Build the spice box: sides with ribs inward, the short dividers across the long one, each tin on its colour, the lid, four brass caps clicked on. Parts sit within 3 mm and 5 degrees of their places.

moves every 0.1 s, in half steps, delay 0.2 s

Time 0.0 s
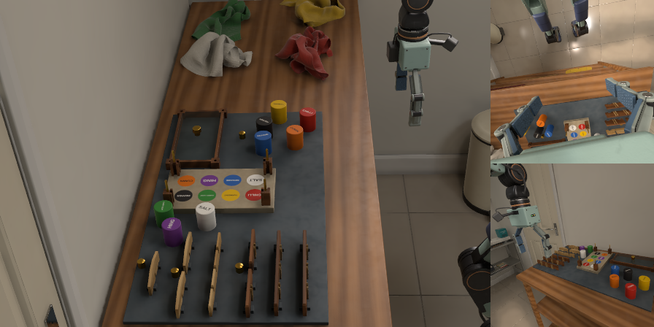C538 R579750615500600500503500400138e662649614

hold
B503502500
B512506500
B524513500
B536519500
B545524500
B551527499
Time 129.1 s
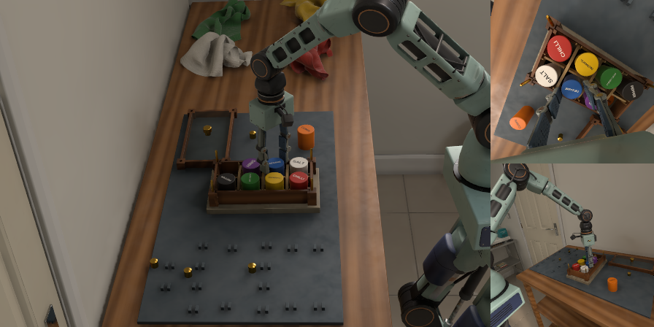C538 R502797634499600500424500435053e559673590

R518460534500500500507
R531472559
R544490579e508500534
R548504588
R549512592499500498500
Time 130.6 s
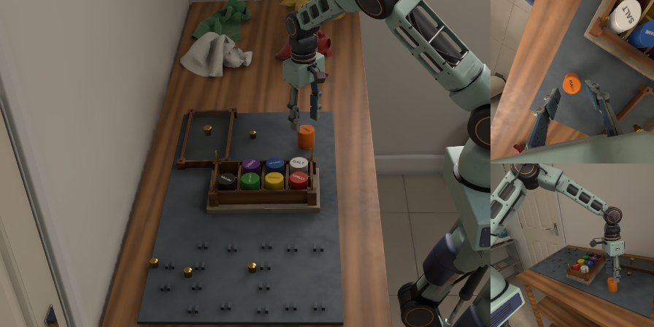C538 R525795676500600500424500435060e563676612

hold
R500512500
R500524500
R500530500
R499526503
R501516502502500499500
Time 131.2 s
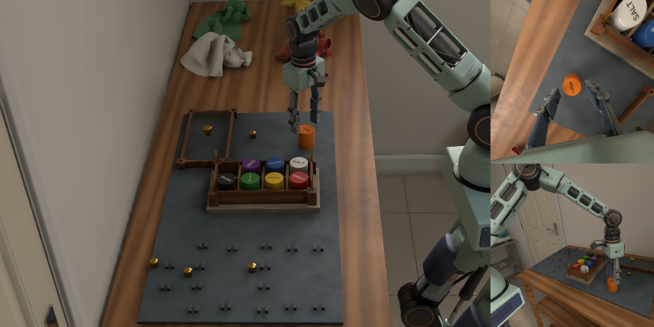C538 R525799676500600500424500435060e561678613

hold
hold
R500500500500500500475
hold
hold
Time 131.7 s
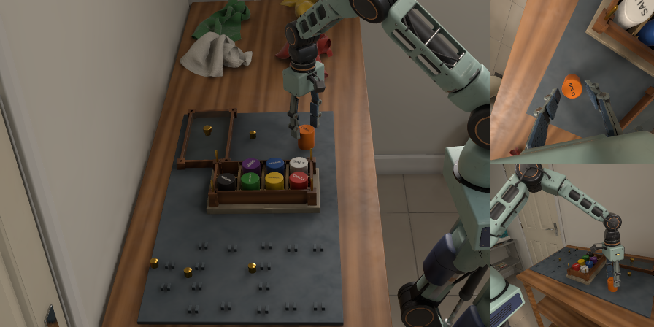C538 R525801676500600501424501435059e560679614

hold
hold
hold
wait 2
R500488500
R497472497
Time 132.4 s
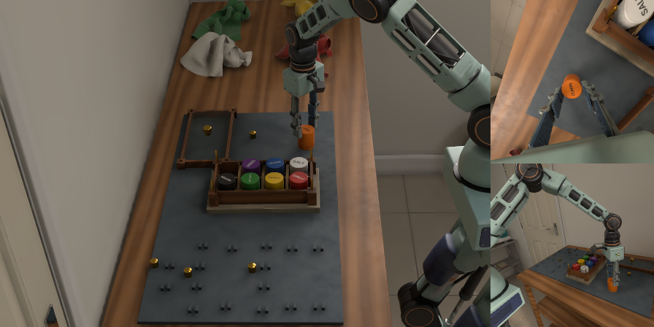C538 R525801676500600501424501435044e560679614

R481452486
R464440472
R446444458
R431450449
R422462444
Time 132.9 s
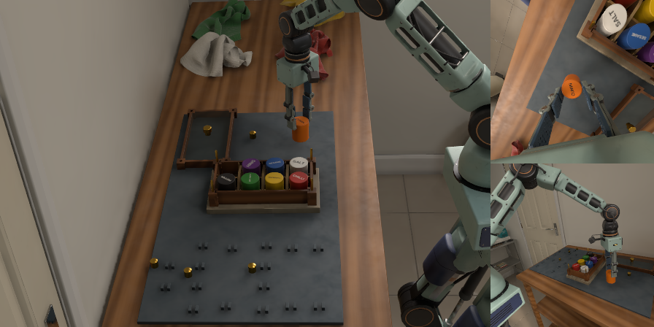C538 R517789671500600501424500435044e562675608

R419470441
R418478439
R419480436
R417482437e472522468
R418484439e469528472
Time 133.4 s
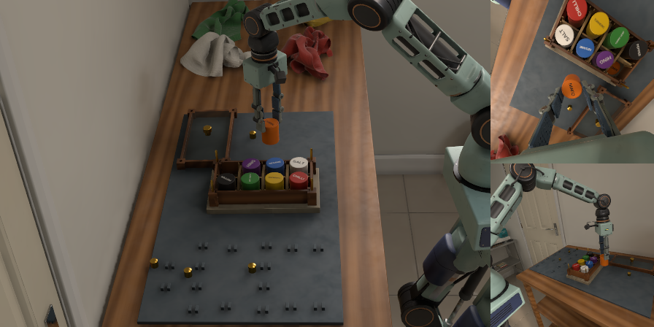C538 R496781654501600501424501435044e557677599

R419490441
R422498442
R440514454
R458526468
R479524485
